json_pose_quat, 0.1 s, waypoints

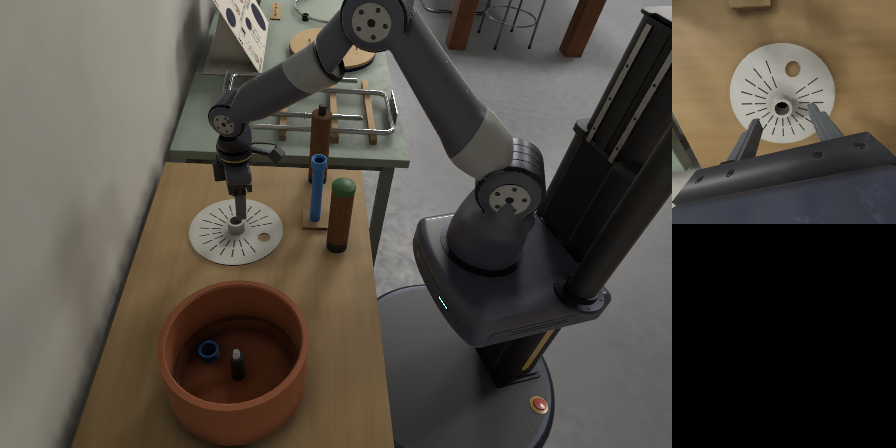R 502 -267 94, 0 -1 -100, 0 100 -1, 67. Base. Camera 591 545 839, -26 -66 -70, -95 29 8
{"arm": {"position": [0.502, -0.267, 0.094], "rotation": [0.000, 0.000, 1.000, -0.003], "gripper": 0.067}, "base": [0.000, 0.000, 0.000]}

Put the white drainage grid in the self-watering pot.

{"arm": {"position": [0.510, -0.268, 0.071], "rotation": [0.000, 0.000, 1.000, 0.000]}, "base": [0.001, 0.001, 0.000]}
